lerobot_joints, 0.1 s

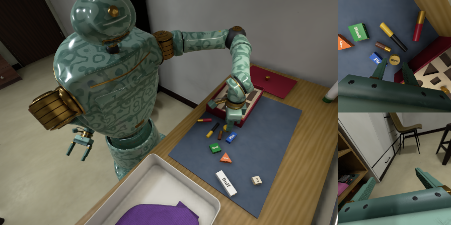R joints -34 -1 -29 39 46 121 149, -132 -323 497, 36 -89 -28, -93 -36 -4, 110. L joints 109 50 -95 114 -124 103 -115, 513 216 784, 0 0 -100, -55 84 0, 42. Torso joints 143. Base. Camera 657 -242 1367, -50 45 -74, 74 67 -9
{"right_j1.pos": -33.9, "right_j2.pos": -1.2, "right_j3.pos": -29.4, "right_j4.pos": 39.0, "right_j5.pos": 45.9, "right_j6.pos": 121.2, "right_j7.pos": 149.3, "right_grip.pos": 100, "left_j1.pos": 109.2, "left_j2.pos": 50.0, "left_j3.pos": -94.8, "left_j4.pos": 113.9, "left_j5.pos": -124.1, "left_j6.pos": 103.1, "left_j7.pos": -114.9, "left_grip.pos": 38, "t1.pos": 142.5, "forward.pos": 0.0, "left.pos": 0.0, "turn_left.pos": 0.0}

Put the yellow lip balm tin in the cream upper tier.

{"right_j1.pos": -34.0, "right_j2.pos": -1.2, "right_j3.pos": -29.4, "right_j4.pos": 39.0, "right_j5.pos": 45.8, "right_j6.pos": 121.2, "right_j7.pos": 149.2, "right_grip.pos": 100, "left_j1.pos": 108.3, "left_j2.pos": 50.0, "left_j3.pos": -95.1, "left_j4.pos": 113.7, "left_j5.pos": -124.6, "left_j6.pos": 102.3, "left_j7.pos": -114.6, "left_grip.pos": 38, "t1.pos": 142.5, "forward.pos": 0.1, "left.pos": 0.0, "turn_left.pos": 0.0}
